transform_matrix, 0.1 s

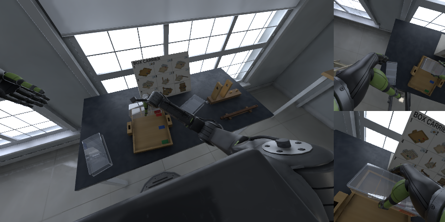R 572 -40 83, 8 28 -96, 99 -12 5, 96, tips 15 -11 122, 21 104 125, 4 96 126, -12 98 122, -28 104 102. L 525 315 357, -31 -63 -71, -51 -52 69, 96, tips 15 14 122, 21 -108 123, 4 -108 125, -12 -108 121, -28 -106 101. Base. Camera 94 -23 661, 56 -20 -81, -34 -94 0
right matrix: 0.106 0.991 0.078 0.572 0.953 -0.124 0.276 -0.040 0.283 0.046 -0.958 0.083; gripper: 0.096; thumb: 0.015 -0.011 0.122; index: 0.021 0.104 0.125; middle: 0.004 0.096 0.126; ring: -0.012 0.098 0.122; little: -0.028 0.104 0.102
left matrix: 0.804 -0.509 -0.308 0.525 -0.572 -0.519 -0.635 0.315 0.164 0.686 -0.709 0.357; gripper: 0.096; thumb: 0.015 0.014 0.122; index: 0.021 -0.108 0.123; middle: 0.004 -0.108 0.125; ring: -0.012 -0.108 0.121; little: -0.028 -0.106 0.101
base: 0.000 0.000 0.000

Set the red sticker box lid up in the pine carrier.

right matrix: 0.106 0.991 0.078 0.573 0.953 -0.124 0.276 -0.042 0.283 0.046 -0.958 0.084; gripper: 0.081; thumb: 0.013 -0.002 0.123; index: 0.020 0.096 0.127; middle: 0.005 0.084 0.126; ring: -0.012 0.097 0.122; little: -0.029 0.103 0.103
left matrix: 0.804 -0.509 -0.307 0.526 -0.572 -0.519 -0.635 0.313 0.164 0.686 -0.709 0.358; thumb: 0.015 0.015 0.122
